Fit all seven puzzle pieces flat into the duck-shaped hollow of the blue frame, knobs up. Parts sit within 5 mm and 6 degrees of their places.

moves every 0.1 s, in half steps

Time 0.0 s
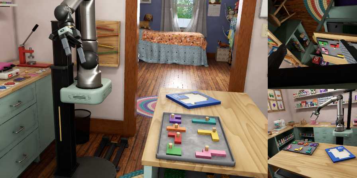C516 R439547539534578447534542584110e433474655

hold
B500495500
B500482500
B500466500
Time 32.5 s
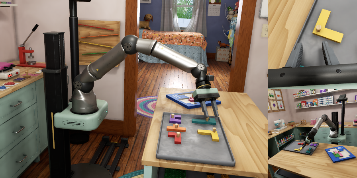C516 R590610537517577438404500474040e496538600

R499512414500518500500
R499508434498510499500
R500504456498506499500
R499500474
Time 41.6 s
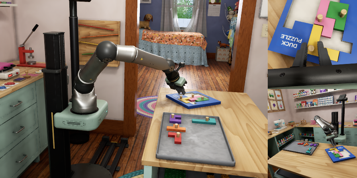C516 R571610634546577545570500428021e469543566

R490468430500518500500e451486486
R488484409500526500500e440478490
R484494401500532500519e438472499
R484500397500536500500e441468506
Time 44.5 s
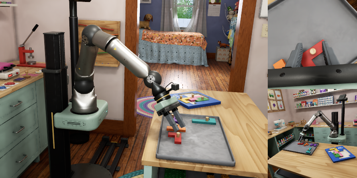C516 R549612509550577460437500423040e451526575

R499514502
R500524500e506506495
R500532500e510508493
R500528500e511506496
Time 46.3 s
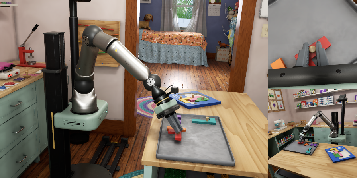C516 R549613510550577460437500423013e452526575

R506452532
R514462558500498500500
R524476582500494500500
R526492596500492500500e510472550
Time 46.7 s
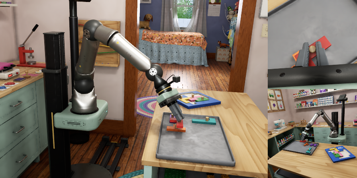C516 R553606524551577461439501421013e452520583

R526498603500492500500e512476548
R526500603500490500500
R527500605500486500500
R527500605502486501500
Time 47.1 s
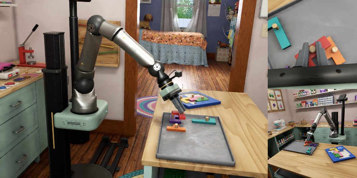C516 R559606547554577465446500416013e454515594

R527500605502486501500
R527502605500486500500
R527500605500486500500
R526500606500484500500e509492529
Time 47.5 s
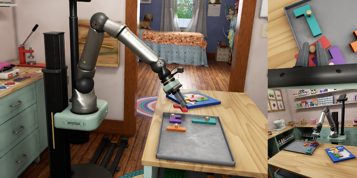C516 R565606571557577471455500411013e457512604

R527500605500484500500
R527502605502486501500
R527500605502486501500
R527498605500486500500
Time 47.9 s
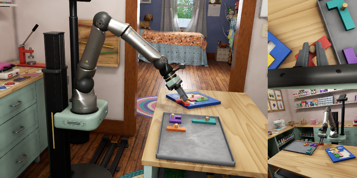C516 R571606594560577478465500406013e459511610

R526500606501484498500
R526500606501484498500
R526500603500486500500e523506517
R527502605500486500500e526510512
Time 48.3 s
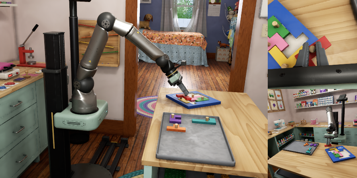C516 R576606618562577485476500403013e464512615

R526502603500486500500
R526502606500488500500
R527504605500490500500
R525508601500490500500
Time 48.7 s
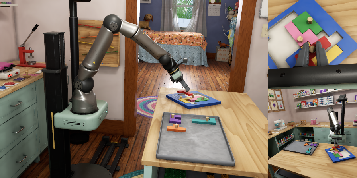C516 R582607641563577491485500401013e471514620

R521506585501492498500
R518504570
R512504551500498500500
R508502536e518510503
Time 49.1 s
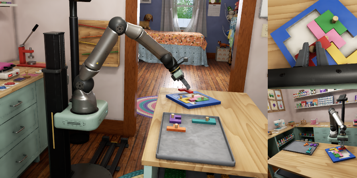C516 R585608655563577493488500401013e477517625

R506500519e511506498
R503500510
hold
R500500500
hold
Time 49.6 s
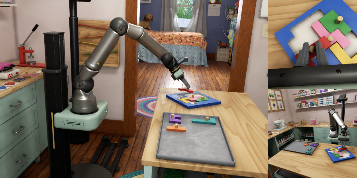C516 R586608657563577493488501401013e479518625

R500500500
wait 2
R499504502500498500500
R500510503500494500500
R500518503502494501500
R499522502502496501500
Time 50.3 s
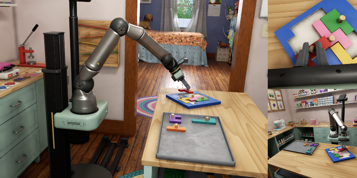C516 R586611657563577495491501400013e480519624

R499518502
R502512501500498500500
R500510500
R500510500
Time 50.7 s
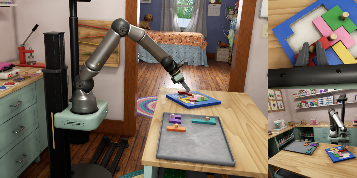C516 R586614657563577496492501400013e481520624

R500510500
R500512500
R500512500
R498510499
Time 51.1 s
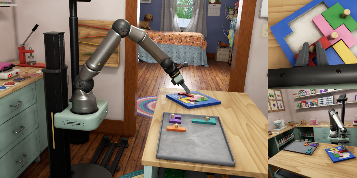C516 R586616658563577496492501400013e482520625

R497508500
R497506500
hold
hold
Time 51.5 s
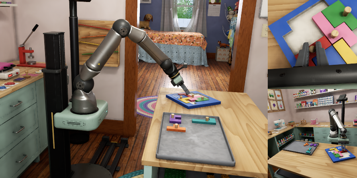C516 R586618658563577496492501400013e483520626

R501500498500500500510
R501500498500500500508
R500500500
hold
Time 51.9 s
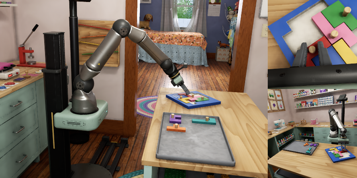C516 R586618657563577496492501400021e483520625

hold
R500494500
R498486499
R498468493
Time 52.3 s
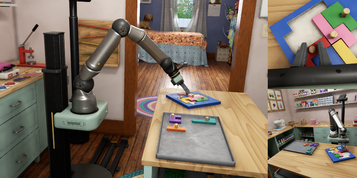C516 R585615657563577496492501400021e482520625

R495454484
R486458462
R476468438
R471482419500502500500
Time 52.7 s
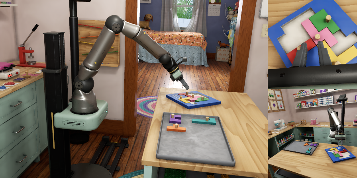C516 R583607649564577496492501400021e474515621

R466496408500502500519
R464502404499502502500e457486468
R464500404499504502500
R464500404
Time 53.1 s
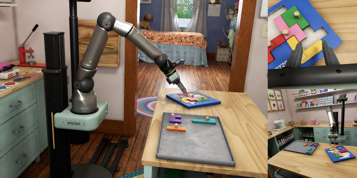C516 R574607625563577494490501401040e464512616

R464500404502504501500
R465500402
R466502405499504502500
R464502404
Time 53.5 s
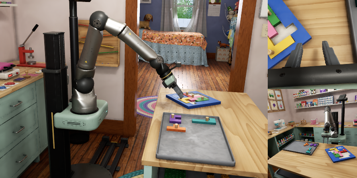C516 R566607604562578492487500401040e455511608

R464504404500502500500e463506445
R464508401500504500500e464512438
R465512402e465514439
R464514404500502500500e465518439
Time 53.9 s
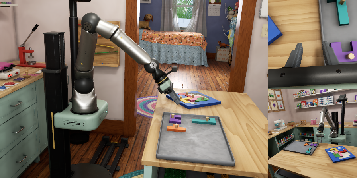C516 R558609582562578491485500401040e447513596

R466516405500502500500e465522439
R471514419e468524446
R476510435499502502500e473520455
R483506455e481514469
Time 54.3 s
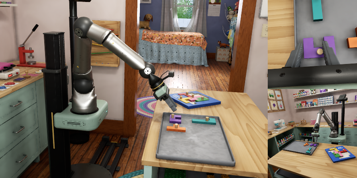C516 R552611566562578490484500401040e440518584

R490504473e489510482
R495502486e493504492
Re498502499
hold
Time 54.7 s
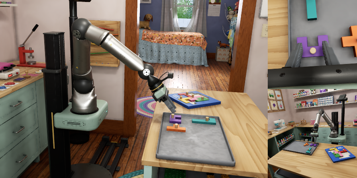C516 R551612563562578490484500401040e438519581

hold
hold
R501506498
R501512498
R500522500
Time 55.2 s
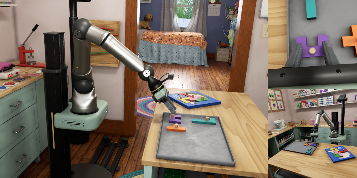C516 R551614563562578490484500401040e439519581

R500530500
R500526500
R500516500
R500508500
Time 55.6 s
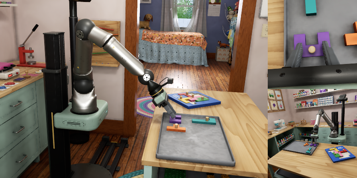C516 R551618563562578490484500401040e442520581

hold
hold
R500500500500500500460
hold
hold
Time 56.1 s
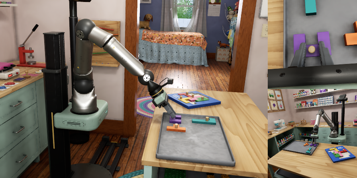C516 R551619563562578490484500401014e443520581

hold
hold
hold
R500492500
R500484500
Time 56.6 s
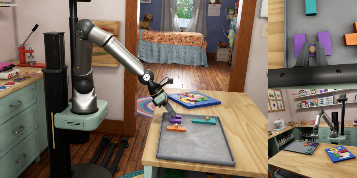C516 R551618563562578490484500401013e442520581

R500468503
R504452511
R512452531500498500500
R524462555500496500500
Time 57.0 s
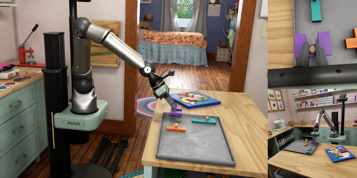C516 R553608568561578490485500401013e439518583

R536478579500492500500
R543492594500490500500
R543498599501486498500
R542498601501482498500
